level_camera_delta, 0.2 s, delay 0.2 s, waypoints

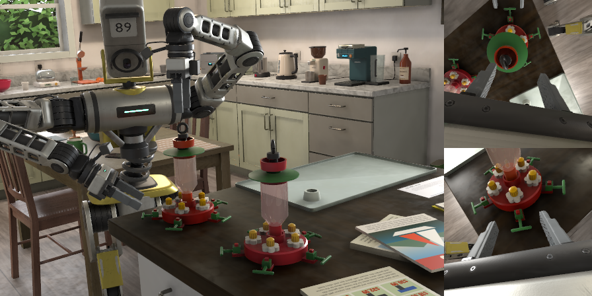R -236 426 1334, 82 57 6, 7 0 -100, 70. L -108 198 1371, -2 100 0, 16 0 99, 70. Base. Camera 486, -1 22 98, 100 5 0

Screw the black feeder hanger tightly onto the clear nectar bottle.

R467476498500500500500 L502487536500499500500 B499500500
